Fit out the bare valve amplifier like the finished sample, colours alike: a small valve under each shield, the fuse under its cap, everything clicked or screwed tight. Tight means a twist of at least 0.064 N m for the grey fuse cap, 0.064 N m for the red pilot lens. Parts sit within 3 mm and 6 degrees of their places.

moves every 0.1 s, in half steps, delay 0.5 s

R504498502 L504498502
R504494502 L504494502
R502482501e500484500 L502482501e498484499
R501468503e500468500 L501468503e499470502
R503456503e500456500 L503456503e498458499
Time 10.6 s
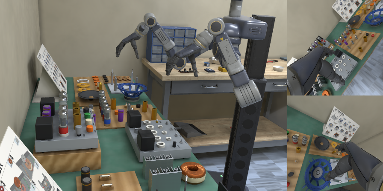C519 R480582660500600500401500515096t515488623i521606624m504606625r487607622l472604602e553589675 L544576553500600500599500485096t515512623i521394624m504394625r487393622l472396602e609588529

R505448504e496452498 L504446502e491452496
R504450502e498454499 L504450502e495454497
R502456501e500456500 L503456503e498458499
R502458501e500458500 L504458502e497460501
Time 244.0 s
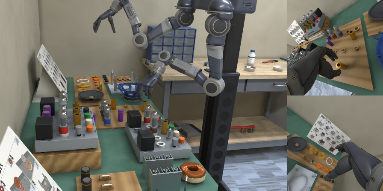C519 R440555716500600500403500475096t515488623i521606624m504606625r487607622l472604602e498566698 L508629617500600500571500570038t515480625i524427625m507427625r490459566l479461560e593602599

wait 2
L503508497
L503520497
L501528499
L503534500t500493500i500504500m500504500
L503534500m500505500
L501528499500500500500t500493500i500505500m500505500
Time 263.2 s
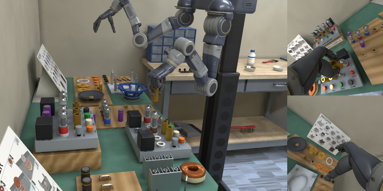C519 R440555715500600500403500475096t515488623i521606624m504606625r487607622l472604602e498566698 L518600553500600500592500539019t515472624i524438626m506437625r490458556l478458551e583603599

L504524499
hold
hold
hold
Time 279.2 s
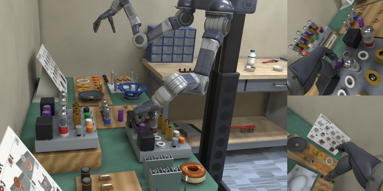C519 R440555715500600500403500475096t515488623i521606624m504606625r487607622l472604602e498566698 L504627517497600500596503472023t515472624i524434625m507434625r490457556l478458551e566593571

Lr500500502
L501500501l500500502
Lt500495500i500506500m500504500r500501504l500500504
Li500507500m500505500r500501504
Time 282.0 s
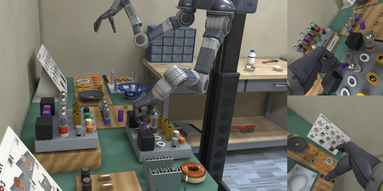C519 R441555716500600500403500475096t515488623i521606624m504606625r487607622l472604602e498566698 L504620517499600498596501473000t514458624i523451625m505452624r491460561l479461555e565591569

Lt500514501i501487500m501486501
Ll500500503
Lr499500502
Lr499500502l500500502
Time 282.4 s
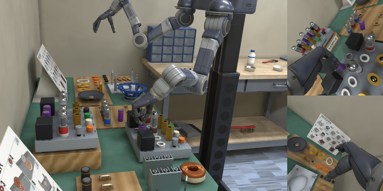C519 R439556715500600500403500475096t515488623i521606624m504606625r487607622l472604602e497566698 L503619517501600500596499473000t515457623i523450625m505451624r490460559l479461554e564591569

Lr500500502
L499500501
hold
hold
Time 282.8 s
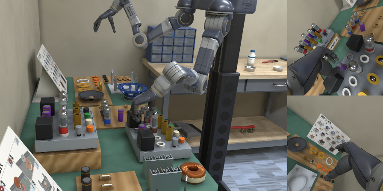C519 R440555716500600500403500475096t515488623i521606624m504606625r487607622l472604602e497566698 L504617517500600500596500473019t515470624i524436625m506436625r491459564l479461558e564591569

hold
hold
L495490518500502500500
L487482536500506500500t500505500i500495500m500495500
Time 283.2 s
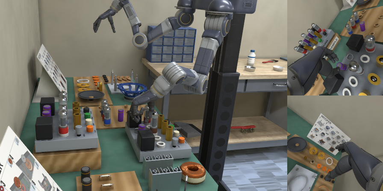C519 R440555715500600500403500475096t515488623i521606624m504606625r487607622l472604602e497566698 L503617517500600500596500473020t515471624i524435625m506435625r490460566l478461559e564591569

L477484561500510500500t500510500i500491500m500491500
L471490581500512500500
L467498592500514500500m500495500
L466502593500514500500
L464504592501514501500
L466504590501514501500
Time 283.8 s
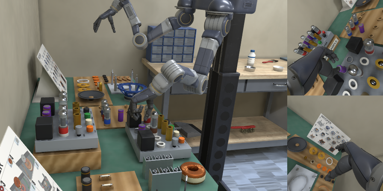C519 R440555715500600500403500475096t515488623i521606624m504606625r487607622l472604602e498566698 L502615521500600500596500471022t515472624i524434625m506434625r490459566l478461559e563591570

L466504590500514500500
L466506590500514500500
L468510586500514500500
L471514581501514501500
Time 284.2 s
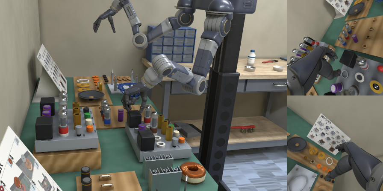C519 R440555715500600500403500475096t515488623i521606624m504606625r487607622l472604602e498566698 L494615540500600500592499462039t515480624i524427625m506426625r490459566l478461559e564595577

L475516568501510501500
L482522554500508500500
L485530543500508500500
L487536536501506501500
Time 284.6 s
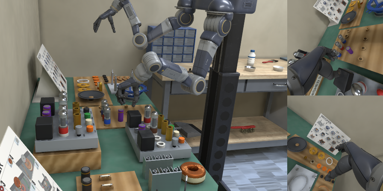C519 R440555715500600500403500475096t515488623i521606624m504606625r487607622l472604602e498566698 L486616560500600500588500452039t515480624i524427625m506426625r490459566l478461559e564597584

L493536522
L499534511500502500500
L501520504
hold
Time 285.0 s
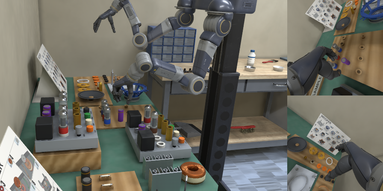C519 R440555715500600500403500475096t515488623i521606624m504606625r487607622l472604602e498566698 L480620575500600500583499444039t515480624i524427625m506426625r490459566l478461559e564598587

hold
hold
hold
hold
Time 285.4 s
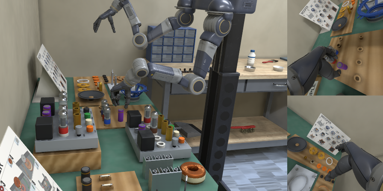C519 R440555715500600500403500475096t515488623i521606624m504606625r487607622l472604602e498566698 L478628581500600500581500442039t515480624i524427625m506426625r490459566l478461559e565598589

hold
L503498500
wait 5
L501508499
L501518499
L501526499
L503528500t500496500i500504500m500504500
L501526501t500495500m500505500
L501524501i500504500m500505500
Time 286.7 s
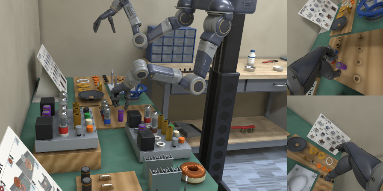C519 R440555715500600500403500475096t515488623i521606624m504606625r487607622l472604602e498566698 L478629581500600500581500442039t515480624i524427625m506426625r490459566l478461559e566599590

Lt500497500i500504500m500505500
L503504500t500497500i500504500m500505500
Li500504500m500505500
Lt500497500i500504500m500505500
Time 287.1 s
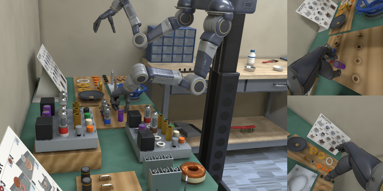C519 R440555715500600500403500475096t515488623i521606624m504606625r487607622l472604602e498566698 L478634581501600500581500442038t515480624i524427625m506427625r490459566l478461559e567599590

Lt500497500i500504500m500505500
Lt500501500i500505500m500500499
L501494499i500505500m500499499
L501476499t500495499i499501499m500504499
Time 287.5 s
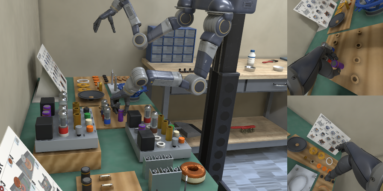C519 R440555715500600500403500475096t515488623i521606624m504606625r487607622l472604602e498566698 L478637581500600500581500442027t515475624i524433625m506434625r490459566l478461559e567599590

L501454499t501486497i499503498m500507498r500500497l501500498
L504430496500498500500
L508412490500494500500t501486497i499505499m499507498r500500497l501500497
L514408477500488500500t501485496m499508497r500500497
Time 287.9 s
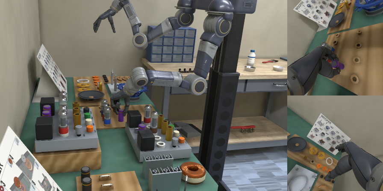C519 R440555715500600500403500475096t515488623i521606624m504606625r487607622l472604602e498566698 L478637581500600500581500442022t515474624i524437625m506437626r490459566l478461559e567599590

L519414461500482500500t501483495i499507498m499509496l501500498
L525430447500474500500t501482495i499508498m500510496r500500497l500500498
L530448435500468500500t501481494i499509497m500511495r500500497l500500498
L534466431501466499500l500500498
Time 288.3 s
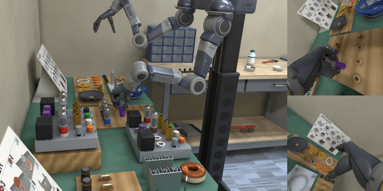C519 R440555715500600500403500475096t515488623i521606624m504606625r487607622l472604602e498566698 L478628581500600500582500442020t515473624i524438625m507438625r490459564l479461558e566598589

L534480431501466499500i498508497r500499497l500499498
L533490432500464500500
L533494432500464500500
L533498432500466500500r499499499l500499499
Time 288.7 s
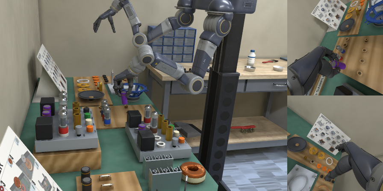C519 R440555716500600500403500475096t515488623i521606624m504606625r487607622l472604602e498566698 L481610573500600499589500454019t515472624i524438625m506438625r491460561l479461555e563597587

L532504434497466500500
L530512438497468500500t500487497i499505499m500508497r499499499l500499499
L528518442500472500500r500499499l500499499
L524526452500476500500
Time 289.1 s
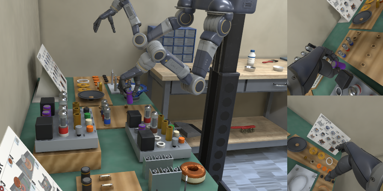C519 R440555715500600500403500475096t515488623i521606624m504606625r487607622l472604602e498566698 L489605557500600500598500480019t515472624i524438625m506438625r491459558l479460553e564597585

L520534460500478500500r500499499
L516542470500484500500
L512548478500490500500
L508544488497494500500
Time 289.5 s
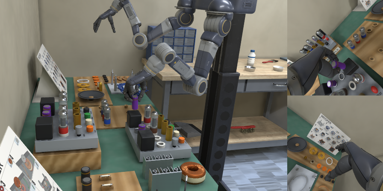C519 R440555715500600500403500475096t515488623i521606624m504606625r487607622l472604602e498566698 L495606542500600500600500506019t515472624i523438625m506438625r490458557l478459552e567598585

L504536496497496500500
L503520500
hold
hold
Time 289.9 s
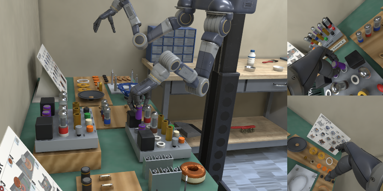C519 R440555715500600500403500475096t515488623i521606624m504606625r487607622l472604602e498566698 L499614533500600501598500522020t515473624i523438625m506438625r490457556l478458551e570599586

hold
hold
hold
hold
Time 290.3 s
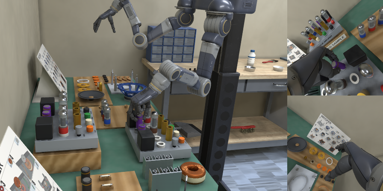C519 R440555715500600500403500475096t515488623i521606624m504606625r487607622l472604602e498566698 L500622531500600500597500525020t515473624i523438625m506438625r490457556l478458551e572600588

hold
L500500503493500501500
L498500504483500502500t499486496
L498502507480500502500
L498504507482500501500
L500508503489500499500
L503514500
L503518500
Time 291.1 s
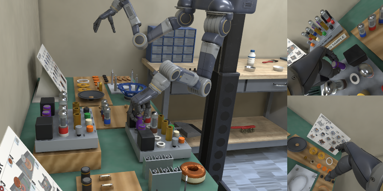C519 R440555715500600500403500475096t515488623i521606624m504606625r487607622l472604602e498566698 L500622531500600496597501525020t515473624i523438625m506438625r490457556l478458551e573600589

L503516500t500489497i500504498m500507497
L501508501500502500500t500497499i500501499m500502499
L501502501500504500500t500501500i500499500m500499500
L503498500500502500500t500502500i500497500m500498500
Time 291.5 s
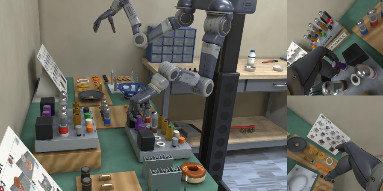C519 R440555716500600500403500475096t515488623i521606624m504606625r487607622l472604602e498566698 L499623531500599485597504525020t515473624i523438625m506438625r490457556l478458551e576602593

L503496500500498500500t500503500i500496500m500497500
L503478500t500504500i500495500m500496500
L501462501501498501500t500504500i500493500m500492500r500502504l501502502
L501464499511498501500t501502500m500494500r500501504l500501503
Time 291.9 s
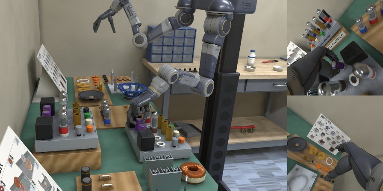C519 R440555715500600500403500475096t515488623i521606624m504606625r487607622l472604602e498566698 L499626531499599485597504524021t514474624i524438625m507437625r490457556l478458551e577602594

L504478496521500500500r500502507l501502506
L503490494521500500500l500501503
L503494497516500499500r500500504l501502503
Lr500500502l500501503
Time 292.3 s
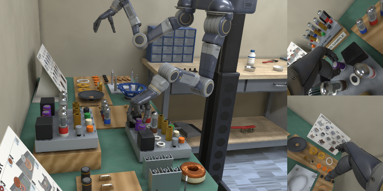C519 R440555715500600500403500475096t515488623i521606624m504606625r487607622l472604602e498566698 L500623531499599485597504524029t514477624i524433625m507433625r490457556l478458551e577602593

L503498500r500500502
Lr500500502
Lt500495500i500504500m500505500r500500502
hold
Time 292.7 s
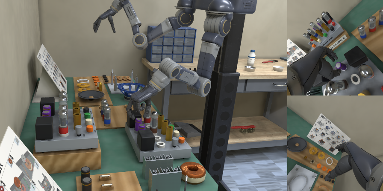C519 R440555715500600500403500475096t515488623i521606624m504606625r487607622l472604602e498566698 L500619531500600498597501525036t515479624i524428625m507428625r490460563l478460556e572600589

Lm500505500
Lt500496500i500504500m500505500
Lt500496500m500505500
Li500504500m500505500
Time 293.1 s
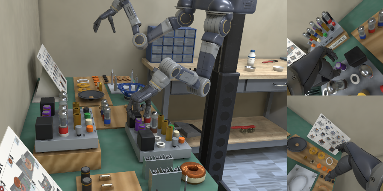C519 R440555715500600500403500475096t515488623i521606624m504606625r487607622l472604602e498566698 L500619531500600500597500525035t515479624i524428625m507428625r490459565l478461559e571600588

Lt500496500i500504500m500505500
Lt500496500i500504500m500505500
Lt500496500i500504500m500506500
Lt499496500i500504500m500506500
